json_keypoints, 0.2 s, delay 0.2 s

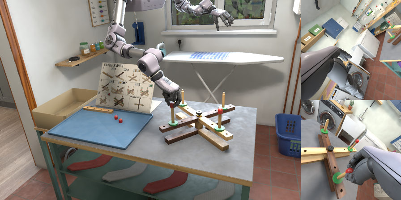R 498 -477 202, 1 0 -100, 97 24 1, 14, tips 15 32 124, 22 61 125, 5 63 125, -11 40 61, -27 38 55. L 419 318 436, 42 2 -91, -80 47 -36, 96, tips 15 12 123, 26 -105 124, 5 -106 125, -16 -106 122, -40 -102 103. Base. Camera 1068 -1347 691, -57 71 -41, 80 60 -7
{"right": {"points": [497.4, -477.2, 321.6, 481.4, -480.8, 201.5, 514.9, -472.6, 201.7], "thumb": [15.1, 32.4, 123.8], "index": [21.7, 60.9, 125.2], "middle": [5.0, 62.8, 125.2], "ring": [-11.4, 40.0, 61.3], "little": [-27.1, 37.7, 55.2]}, "left": {"points": [367.9, 315.0, 544.8, 372.1, 345.0, 415.0, 465.2, 290.1, 457.1], "thumb": [15.0, 12.0, 123.1], "index": [25.9, -105.4, 124.4], "middle": [5.0, -106.2, 125.3], "ring": [-16.1, -106.3, 121.7], "little": [-39.7, -102.0, 103.2]}, "base": [0.0, 0.0, 0.000]}

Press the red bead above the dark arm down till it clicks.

{"right": {"points": [492.4, -491.1, 322.9, 486.2, -485.7, 202.7, 505.6, -481.0, 203.6], "thumb": [16.2, 40.4, 121.8], "index": [21.7, 56.0, 123.3], "middle": [5.0, 57.6, 123.2], "ring": [-11.4, 41.0, 57.4], "little": [-27.1, 38.7, 52.6]}, "base": [0.2, 0.0, 0.000]}
